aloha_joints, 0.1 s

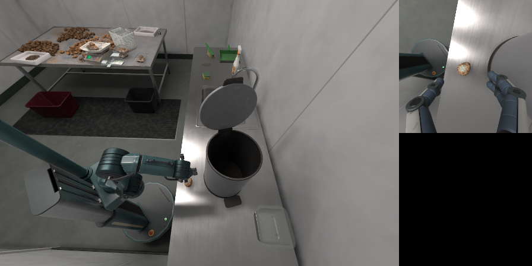R joints 66 -25 2 114 17 64 -19, 355 -256 1074, 18 19 -97, 87 -50 6, 73, tips 0 -44 122, 10 43 123, -10 43 123. Torso joints 712. Camera 225 -493 1824, 40 42 -82, 73 -68 0
[1.146, -0.434, 0.031, 1.996, 0.289, 1.117, -0.326, 0.69, 0.000, -0.044, 0.122, 0.010, 0.043, 0.123, -0.010, 0.043, 0.123, 0.712]

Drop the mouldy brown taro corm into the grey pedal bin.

[1.116, -0.415, 0.095, 2.047, 0.215, 1.012, -0.247, 0.69, 0.000, -0.045, 0.122, 0.010, 0.044, 0.123, -0.010, 0.043, 0.123, 0.712]
